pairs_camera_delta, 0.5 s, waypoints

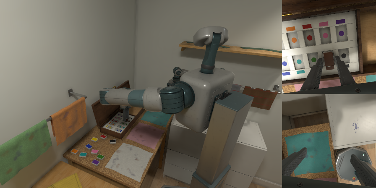R 306 36 1528, -5 90 44, 75 32 -57, 128. L -133 215 1445, -5 90 44, 39 -39 83, 37. Base. Camera 910, 4 -90 -44

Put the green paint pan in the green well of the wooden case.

R: position x=+0 y=+0 z=+0 rotation rx=+0.1 ry=+0.0 rz=+0.0 | L: position x=-27 y=+3 z=-84 rotation rx=-0.1 ry=+0.0 rz=+0.0 | base forward=+0 left=+0 turn_left=+0.0
